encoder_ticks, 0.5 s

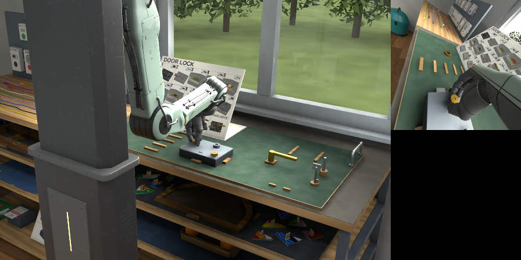R joints -1 3 95 30 -75 -54, 540 115 63, 0 0 -100, 60 80 0, 25, tips 21 34 148, 30 78 150, 8 79 149, -13 48 78. Torso joints 824. Base. Camera -799 -758 735, 78 51 -37, 55 -83 1
2041,2081,3127,2386,1194,1431,25,21,34,148,30,78,150,8,79,149,-13,48,78,824,0,0,2048

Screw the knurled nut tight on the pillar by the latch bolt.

2052,2252,2900,2470,924,948,31,18,30,149,31,81,150,8,81,150,-13,48,80,823,0,0,2048
